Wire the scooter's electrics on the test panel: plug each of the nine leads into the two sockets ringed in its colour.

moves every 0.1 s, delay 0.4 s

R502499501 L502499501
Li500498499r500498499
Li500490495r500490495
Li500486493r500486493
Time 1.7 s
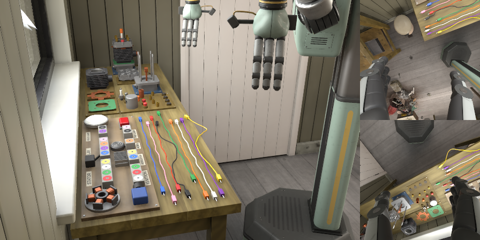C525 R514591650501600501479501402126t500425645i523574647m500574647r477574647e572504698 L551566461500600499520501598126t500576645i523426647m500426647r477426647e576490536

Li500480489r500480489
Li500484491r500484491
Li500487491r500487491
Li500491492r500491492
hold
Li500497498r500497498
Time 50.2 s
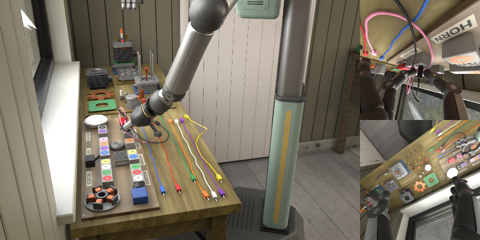C525 R454555658501600501476501403126t500425645i523574647m500574647r477574647e514468704 L453655568445566552436507423014t500517645i523399631m500485646r477400632e520540507

L517469472492505492500
L518471469488509488500
L521478469484511485500r500498498
L524486469480512483500
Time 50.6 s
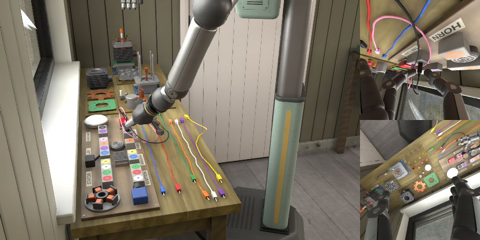C525 R454555658501600501476501403126t500425645i523574647m500574647r477574647e514468704 L456650565445566551436507423014t500517645i523397629m500485647r477399630e524535504

L527494471478513482500
L528498472477513483500
L528499472476513484500
L528500472475513485500
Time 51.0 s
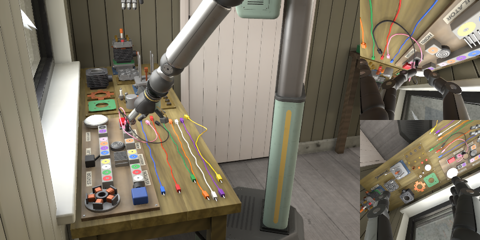C525 R455555658501600501476501403126t500425645i523574647m500574647r477574647e514468704 L464639552462582544429505430014t500517645i523397629m500485647r477400631e535521498

L528501471475513486500
L528503469475513488500
L529504467477512490500
L532506463481509492500
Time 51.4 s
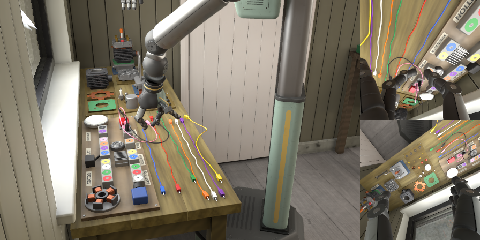C525 R454555658501600501476501403126t500425645i523574647m500574647r477574647e514468704 L476638539490598519418503443014t500517645i523397629m500485647r477399631e535519498

L535507457486506495500
L536508453492504498500
L537508452
Re499501497 L537509453e527485493
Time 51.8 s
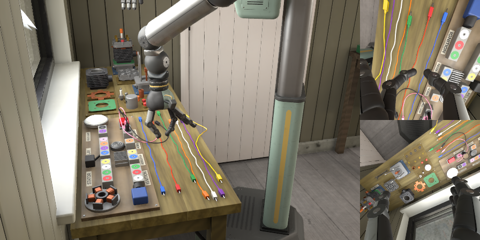C525 R454555658501600501476501403126t500425645i523574647m500574647r477574647e514468704 L488639524508598484409501459014t500517645i523397629m500485647r477399631e529523500

L533511458e522489495
L527512464e514493497
L523512470
L516510480
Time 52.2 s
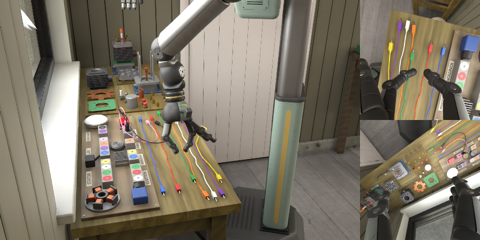C525 R454555658501600501476501403126t500425645i523574647m500574647r477574647e514468704 L505643501511595471406500465014t500517645i523397629m500485647r477399631e540516497

L512508487
L507504493
hold
hold
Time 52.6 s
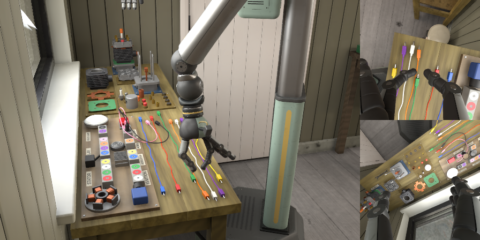C525 R454555658501600501476501403126t500425645i523574647m500574647r477574647e514468704 L516649487511595471406500465014t500517645i523397629m500485647r477399631e544514496

hold
hold
L501505501494501498500t500501500m500498500
L502511501487502496500t500503500m500497500
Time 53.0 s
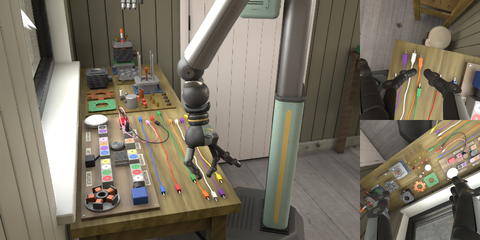C525 R454555658501600501476501403126t500425645i523574647m500574647r477574647e514468704 L518651484511595471406500465014t500517645i523397629m500485647r477399631e544514496

L502515503482502494500
L502517503480502494500
L501518503481502495500
L501518502484502496500
L502515502490502497500
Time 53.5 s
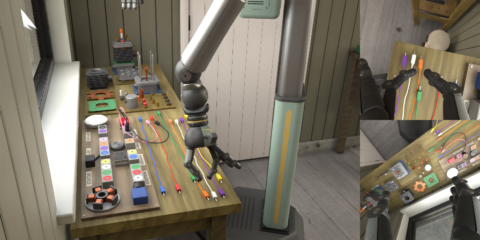C525 R455555658500600501476501403126t500425645i523574647m500574647r477574647e514468704 L519653483513592463406500466016t500518645i523397629m500484647r477399631e539518497

L502510500
L504505495
L505502491
L503503493
